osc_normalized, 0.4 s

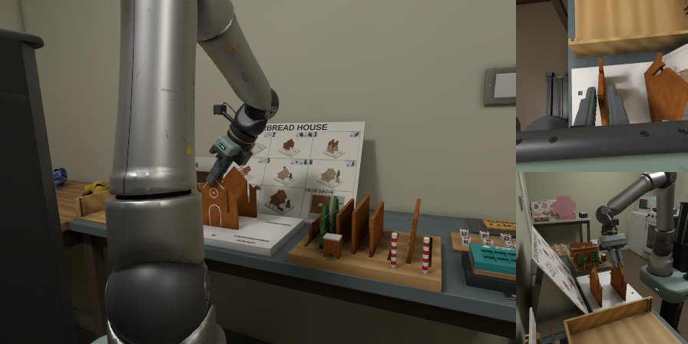R 444 208 145, -1 62 -78, 100 1 -1, 14. Base. Camera -213 -270 299, 87 47 -18, 47 -88 -4

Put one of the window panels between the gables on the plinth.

[0.014, -0.144, 0.261, -0.007, 0.020, -0.124, 0.74, 0.000, 0.000, 0.000]
